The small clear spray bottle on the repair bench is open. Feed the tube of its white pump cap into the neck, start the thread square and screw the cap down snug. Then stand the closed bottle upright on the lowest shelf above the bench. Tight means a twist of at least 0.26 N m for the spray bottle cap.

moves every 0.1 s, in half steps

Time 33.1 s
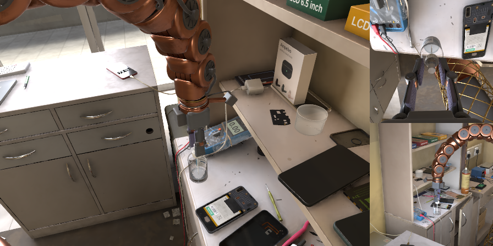C538 R498612370500600500536500407028e477504334

hold
hold
hold
hold
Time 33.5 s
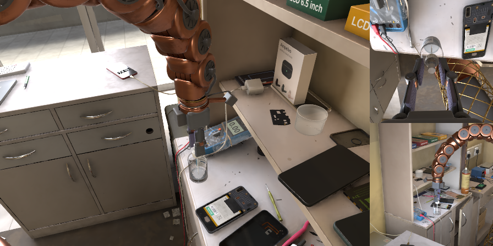C538 R498612370500600500536500407028e477504334

hold
hold
hold
hold
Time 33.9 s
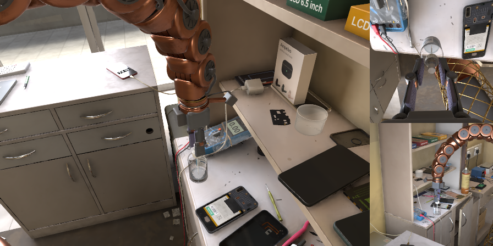C538 R498612370500600500536500407028e477504334

hold
hold
hold
hold
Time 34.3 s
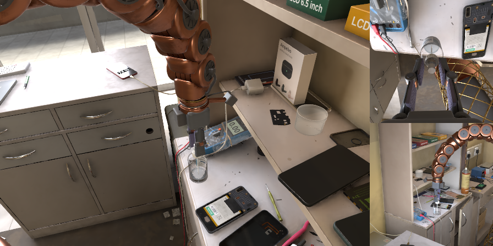C538 R498612370500600500536500407028e477504334

hold
hold
hold
hold
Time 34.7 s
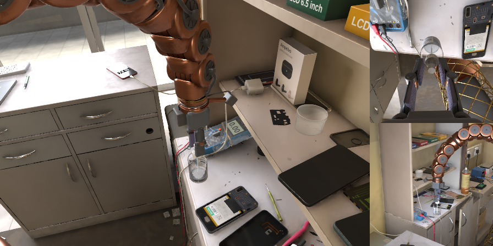C538 R498612370500600500536500407028e477504334

hold
hold
hold
hold
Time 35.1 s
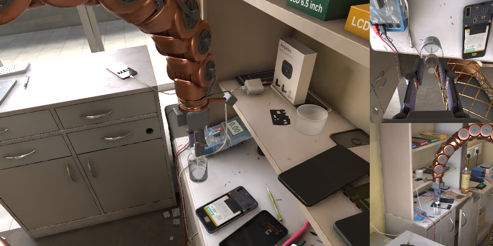C538 R498612370500600500536500407028e477504334

hold
hold
R499502498
R499504498500500500482
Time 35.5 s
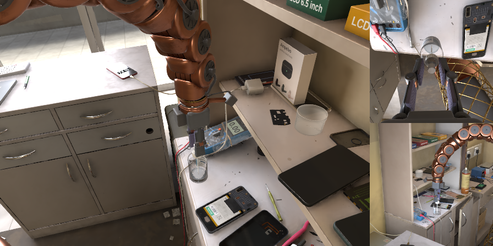C538 R498612369500600500536500407028e477505334

R501502497
hold
R500500500
hold
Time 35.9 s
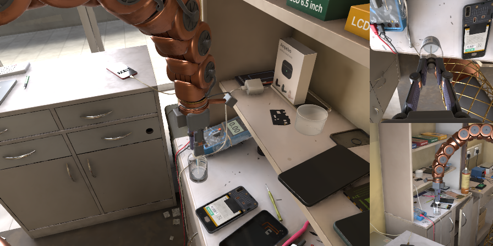C538 R498612369500600500536500407016e477505334

hold
R500500500500500500493
hold
hold
